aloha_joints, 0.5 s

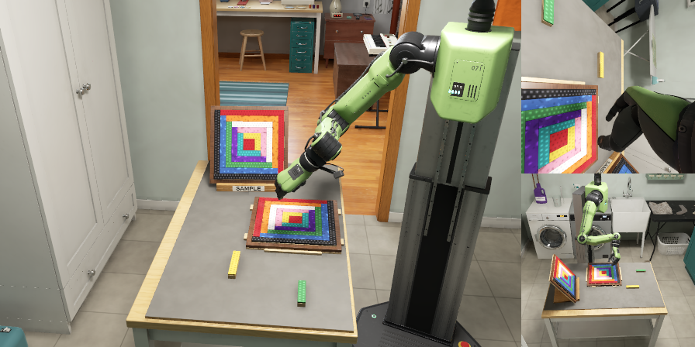R joints -9 40 118 -106 25, 325 -435 168, -50 -38 -78, 81 -53 -25, 19, tips 15 23 124, 16 70 126, 6 43 74, -10 40 66. Torso joints 876. Base. Camera 1552 75 946, -79 -39 -47, -44 90 0
[-0.157, 0.690, 2.062, -1.849, 0.430, 0.19, 0.015, 0.023, 0.124, 0.016, 0.070, 0.126, 0.006, 0.043, 0.074, -0.010, 0.040, 0.066, 0.876, 0.000, 0.000, 0.000]

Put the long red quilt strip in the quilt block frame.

done
